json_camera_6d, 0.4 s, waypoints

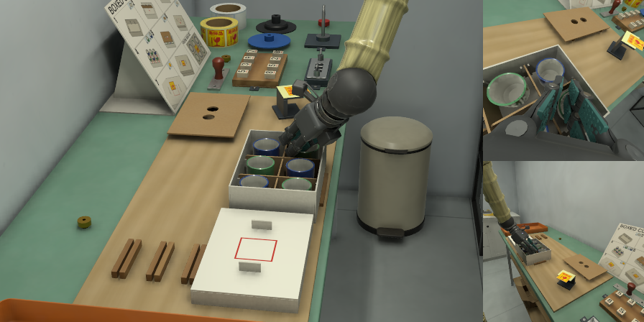R 106 -37 1623, -39 38 84, 82 -27 50, 13. Base. Camera 1614, -3 -88 -47
{"arm": {"position": [0.106, -0.037, 1.623], "rotation": [-0.418, -0.885, 0.207, 0.820, -0.269, 0.505], "gripper": 0.013}, "base": [0.000, 0.000, 0.000]}

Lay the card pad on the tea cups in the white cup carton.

{"arm": {"position": [0.082, -0.091, 1.639], "rotation": [-0.480, -0.863, 0.156, 0.748, -0.310, 0.587], "gripper": 0.030}, "base": [0.000, 0.000, 0.001]}
